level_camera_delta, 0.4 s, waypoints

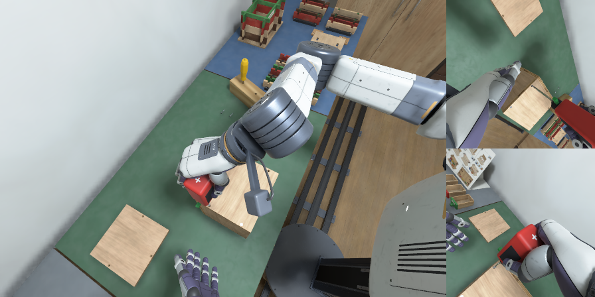R -54 418 137, -5 99 -9, -99 -5 10, 32, tips 30 25 123, 18 75 125, 4 68 124, -12 65 122, -28 67 110. L -44 483 31, 31 15 94, 42 -91 1, 29, tips 55 -104 75, 26 -141 100, 5 -153 102, -18 -145 98, -40 -123 85. Base. Camera 773, -3 88 47, 100 3 0

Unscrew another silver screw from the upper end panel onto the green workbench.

R500502501501500498486t491537485i501473493m501491498r500501500l500500500 L498501501500500500499t500500500i500497496m500500500 B500500500
